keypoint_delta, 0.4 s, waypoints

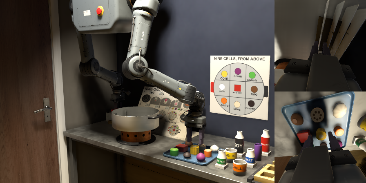R 275 472 1462, 0 100 0, 78 0 -63, 54. L -142 442 2061, 0 100 0, 64 0 77, 18. Base. Camera 540, 0 15 99, 100 3 0

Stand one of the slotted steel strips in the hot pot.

R500500500 L499537500500500500500500500
